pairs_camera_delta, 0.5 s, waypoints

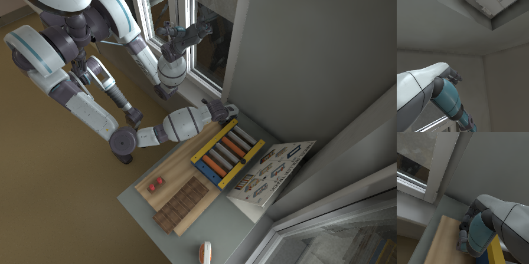R 163 -65 1331, -2 48 87, 82 -49 29, 11, tips 24 36 133, 26 81 136, 8 54 93. L -53 -337 747, -25 19 -95, -96 9 27, 119, tips 21 14 152, 30 -130 154, 6 -130 154. Base. Camera 1937, 2 -49 -87

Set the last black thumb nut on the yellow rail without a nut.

R: position x=-1 y=+2 z=+1 rotation rx=-0.1 ry=-0.2 rz=+0.1 grip=-11 thumb thumb_x=+1 thumb_y=+5 thumb_z=-2 index index_x=+1 index_y=-8 index_z=-3 middle middle_x=+0 middle_y=-1 middle_z=-4 | L: position x=+0 y=+0 z=+0 thumb thumb_x=+0 thumb_y=+0 thumb_z=+0 index index_x=+0 index_y=+0 index_z=+0 middle middle_x=+0 middle_y=+0 middle_z=+0 | base forward=+0 left=+0 turn_left=+0.0
